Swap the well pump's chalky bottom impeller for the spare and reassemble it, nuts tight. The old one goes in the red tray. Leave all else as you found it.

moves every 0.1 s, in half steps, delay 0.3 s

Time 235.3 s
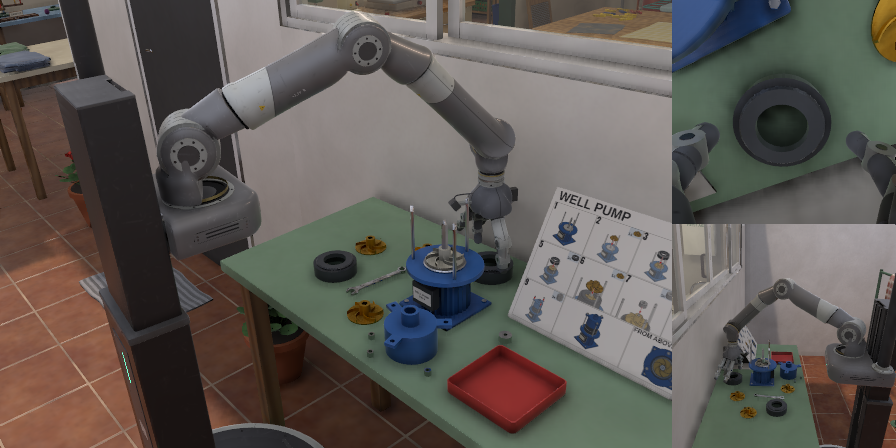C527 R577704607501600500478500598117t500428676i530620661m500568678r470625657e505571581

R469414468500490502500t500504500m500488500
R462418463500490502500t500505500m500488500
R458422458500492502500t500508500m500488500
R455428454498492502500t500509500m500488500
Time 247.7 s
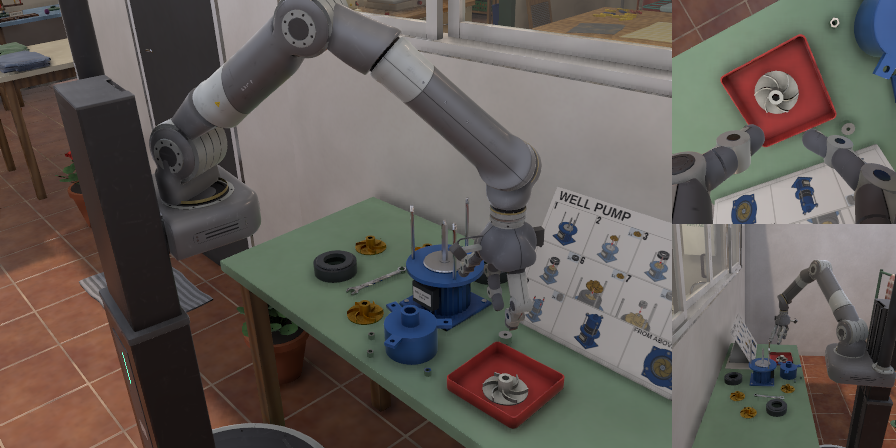C527 R563674506501600500480501598036t500469676i530625657m500528678r470625657e484547534

R485450591
R486464597
R484476601
R484486603
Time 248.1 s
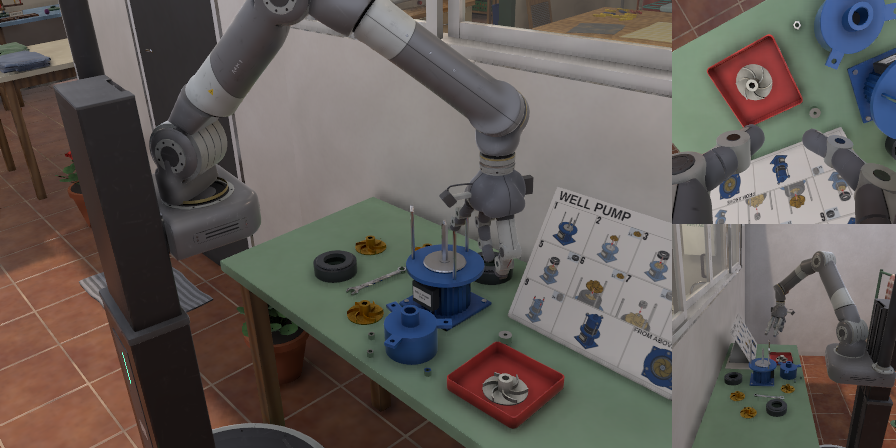C527 R560658522501600500480501598036t500469676i530625657m500528678r470625657e477537544

R484496603
R484502603
R482510604502504500500
R482514604502508500500
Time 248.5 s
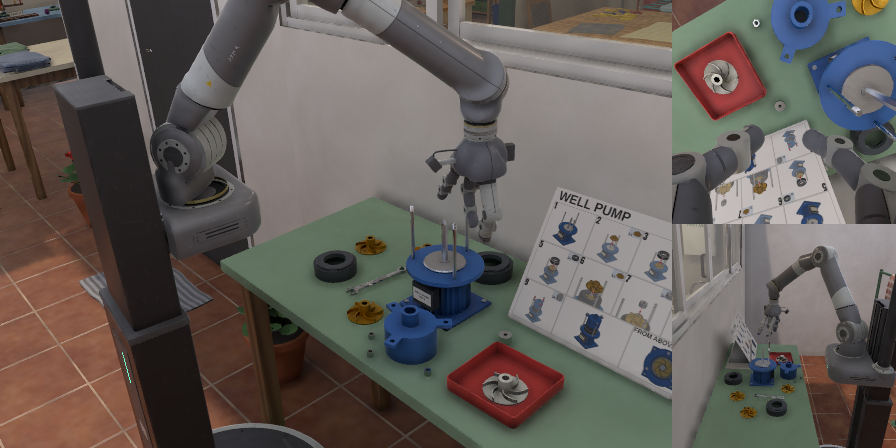C527 R556654547500600499480501598036t500469676i530625657m500528678r470625657e472533553

R484518603500512500500
R484522603500514500500
R484524601502514500500
R484526599502514500500
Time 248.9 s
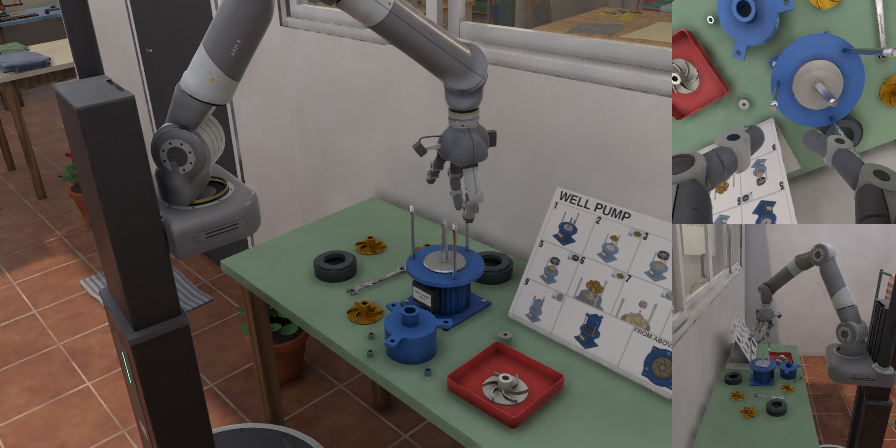C527 R553656567500600500485500599036t500469676i530625657m500528678r470625657e472531561

R484532599500514500500
R484536599500516500500
R486540597502516500500
R485546591502514500500
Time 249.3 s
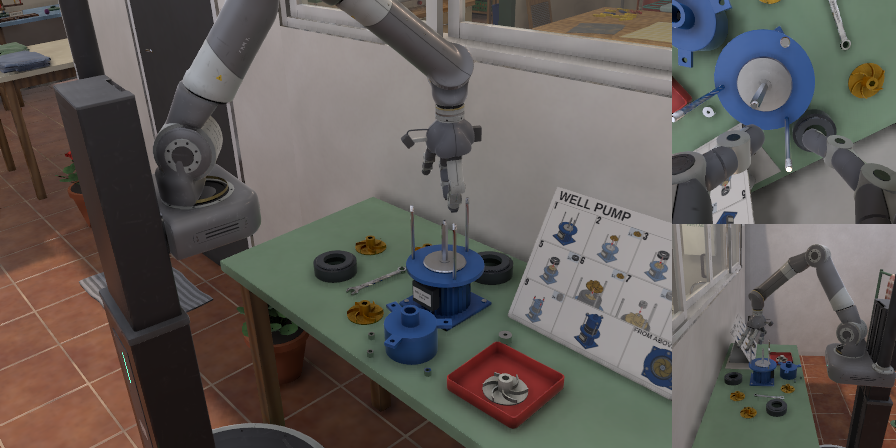C527 R550662590500600500496500600036t500469676i530625657m500528678r470625657e474533571

R486552587502514500500
R486558587500514500500
R487566579500514500500
R488576570502516500500
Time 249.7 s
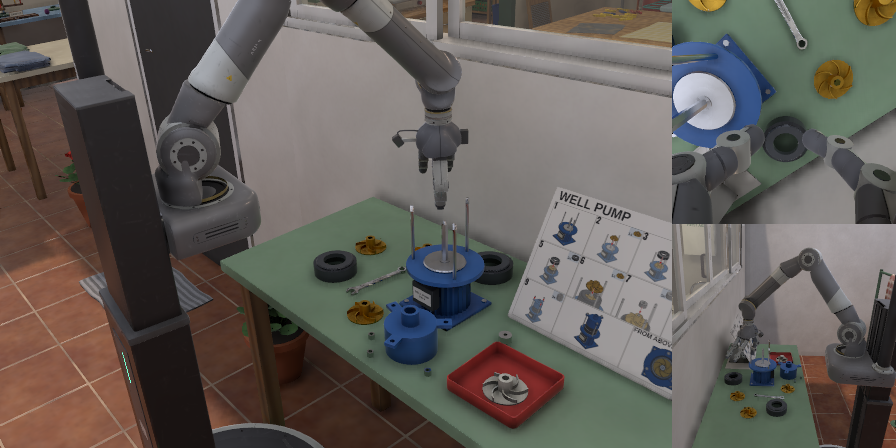C527 R546672611500600500508500600036t500469676i530625657m500528678r470625657e479539581

R492584556502516498500
R494592543502514498500
R496588529502512498500
R498576512502510500500
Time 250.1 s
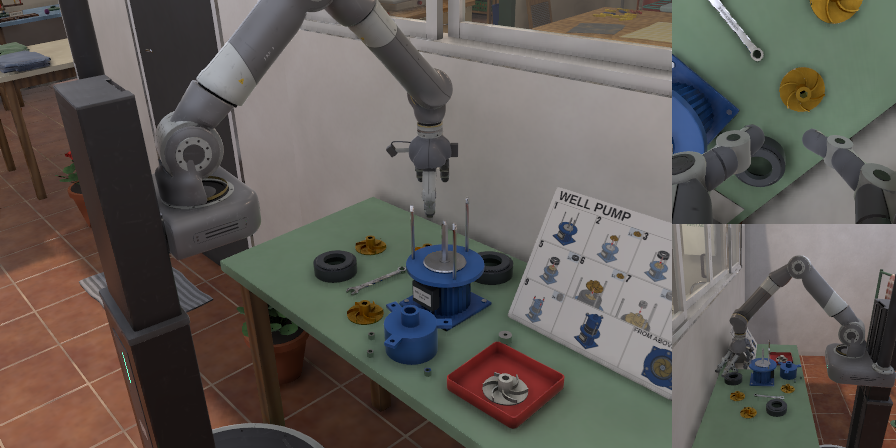C527 R544687627499600500520501598036t500469676i530625657m500528678r470625657e486549593

R500548502502506498500
R500518498
hold
hold
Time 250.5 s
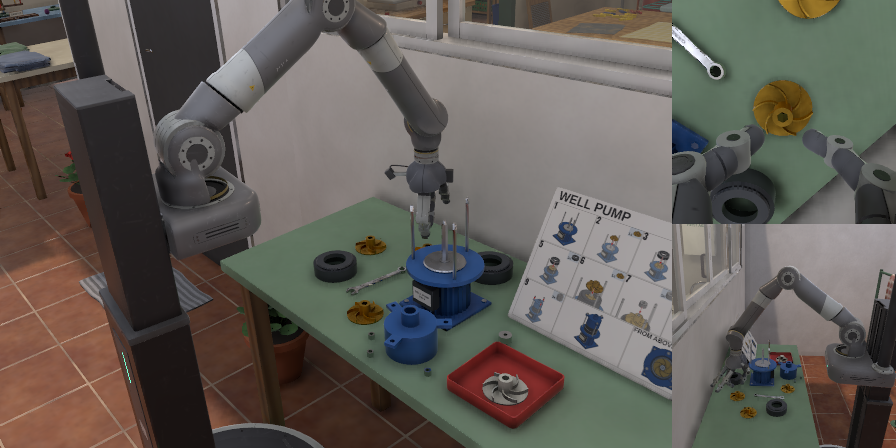C527 R543706633500600500529500596036t500469676i530625657m500528678r470625657e492559600

R502504500500502500500
R500524498500506500500
R498544498500510500500
R500546498500508500500
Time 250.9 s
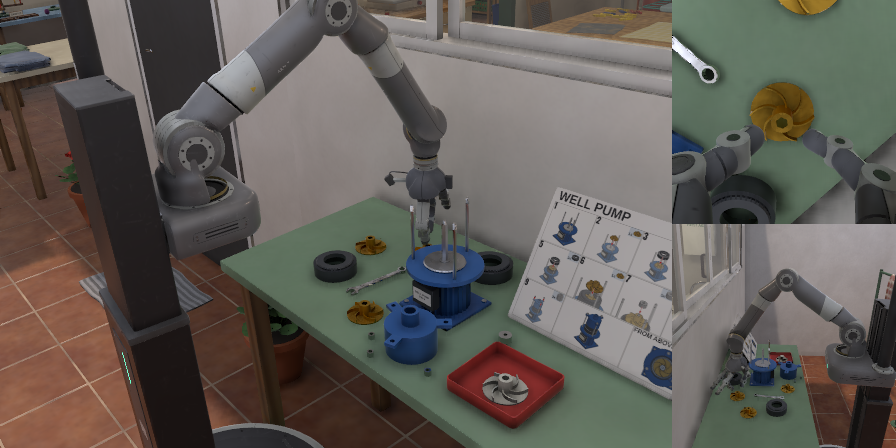C527 R543706633501600500530500596036t500469676i530625657m500528678r470625657e492559600

R500536500500504500500
R500520500
hold
hold
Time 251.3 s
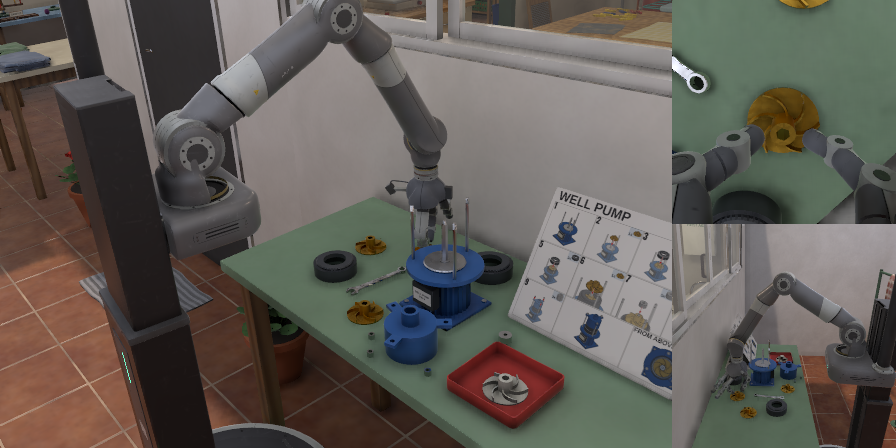C527 R543715633500600500535500594036t500469676i530625657m500528678r470625657e495565602

hold
Rt500508500m500492500
Rt500512500m500488500
hold
Rt500503499i500499501m500495498r500499501
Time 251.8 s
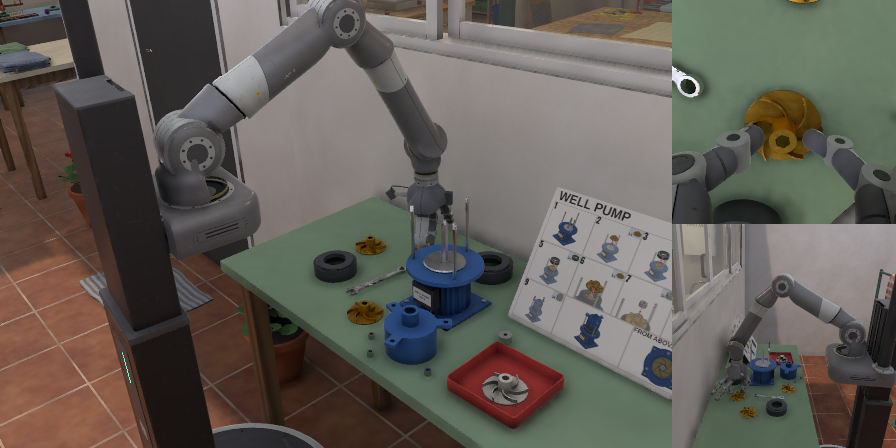C527 R543716633500600500535500594036t500469676i530625657m500528678r470625657e495566602

Rt500505497i500494505m500491495r500495504
Rt500510496i500493506m500484493r500493506
Rt500510496i500493506r500493506
Rt500511496i500492506m500484494r500492506
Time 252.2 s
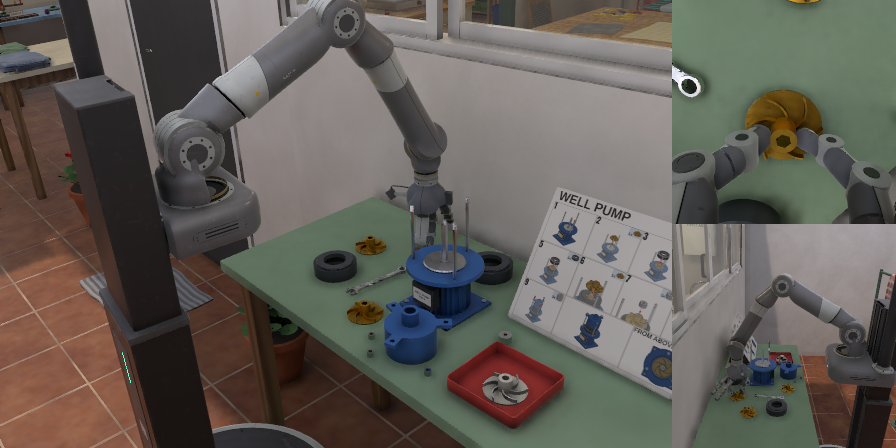C527 R543716632500600500535500594022t500476676i530624657m500521678r470625657e495566602

Ri500492506r500492506
Ri500492506r500492506
Ri500492505r500492505
R500488500500502500500i500492505r500492505
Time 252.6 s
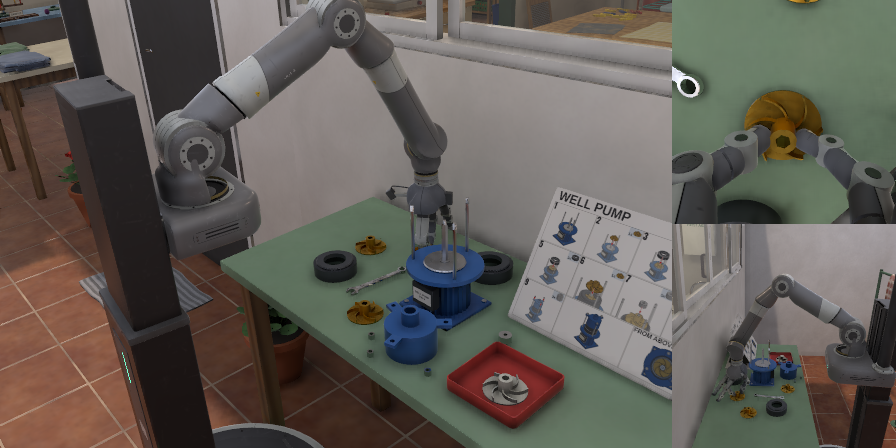C527 R543716633500600500535500594020t500476675i530614666m500520677r470614665e495566603

R500470498500506500500i500493504r500493504
R501446494500514500500i500492504r500492504
R500422488500524500500
R501410480500532500500i500494503r500494503
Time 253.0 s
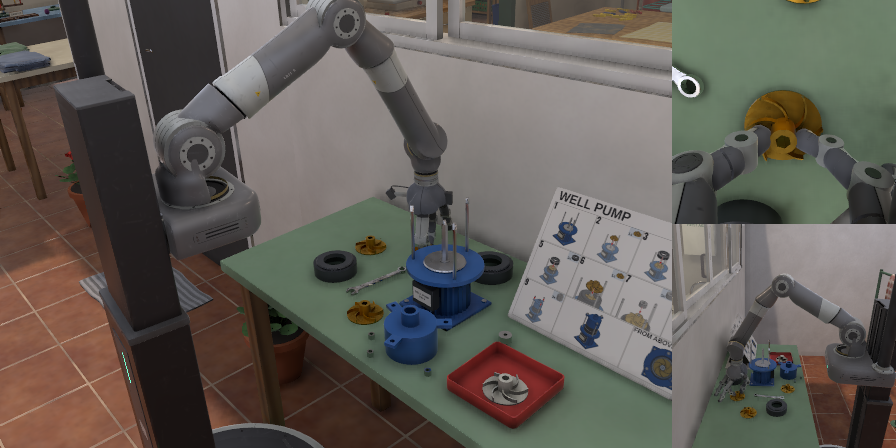C527 R543714632500600500537500593020t500477675i530605671m500520677r470605671e494564602

R502408469500538502500i500494503r500494503
R502410457500538502500
R505412449500538500500
R504416443500538502500
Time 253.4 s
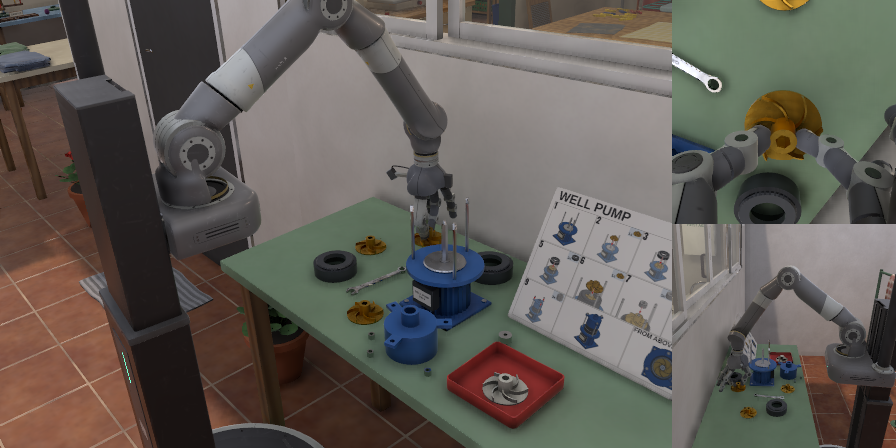C527 R543698629501600500554500584020t500477675i530599675m500520677r470599674e486551598

R503420439498538502500
R505424435498538502500
R505426433500538502500
R506428428500538500500
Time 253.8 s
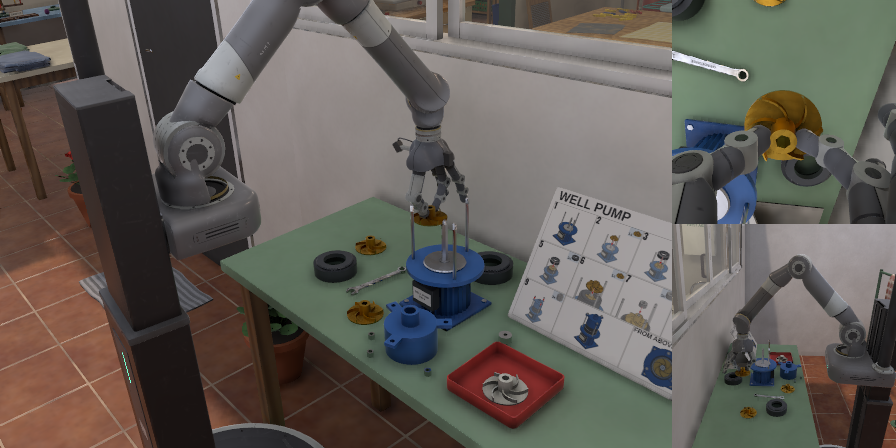C527 R544679618500600501576499565020t500477675i530595676m500520677r470595676e477539590

R506432426498538500500
R505434424498538502500
R505436424498538502500
R507442420498538500500
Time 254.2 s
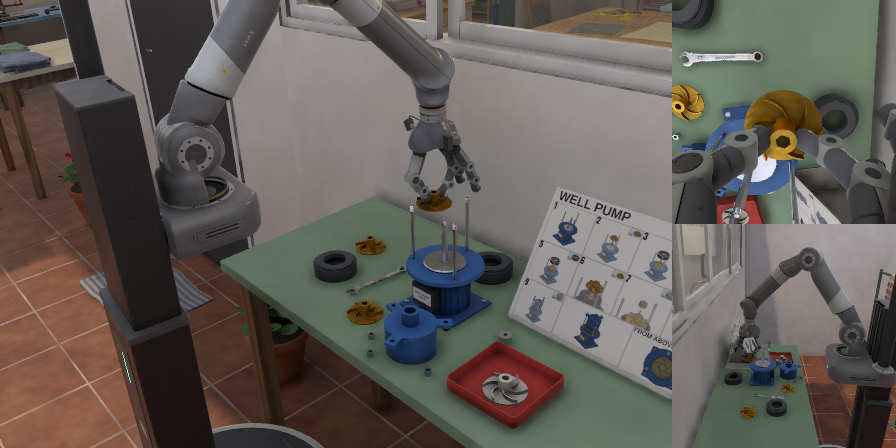C527 R545663603501600501592499540020t500477675i530595676m500520677r470595676e468531583

R506450414500538500500
R505476424500534502500
R505514447500528502500
R502530473498520500500
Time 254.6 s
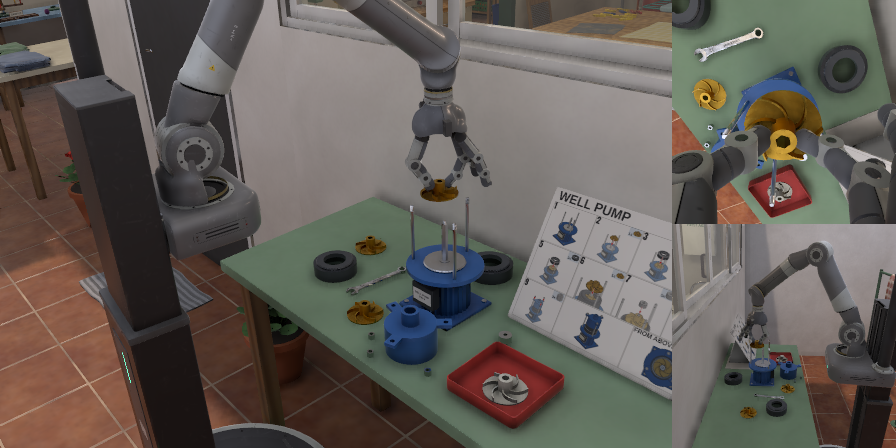C527 R546650585501600500599499511020t500477675i530595676m500520677r470595676e462527577

R501518492498508500500
hold
hold
hold
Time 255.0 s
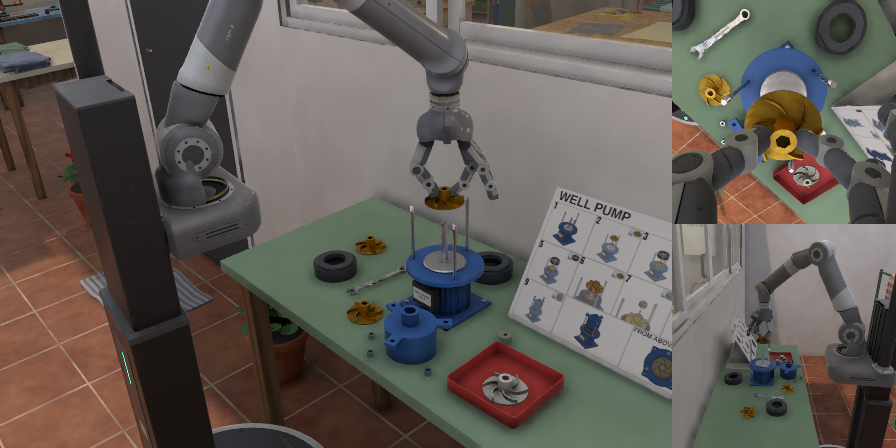C527 R547652575500600500600500492020t500477675i530595677m500520677r470595676e465528576

R498520500
R498542500
R500548500
R500542500
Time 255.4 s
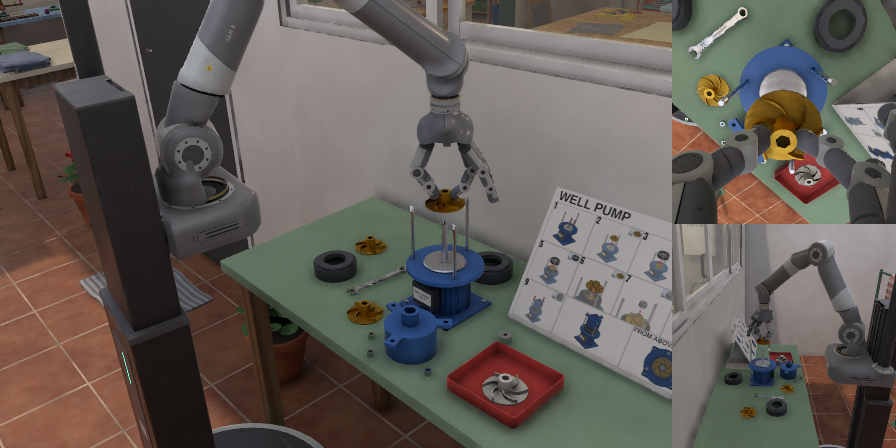C527 R547654575500600500600500493020t500477675i530595677m500520677r470595676e465529577

R498536500
R498536500
R500550500
R500566500
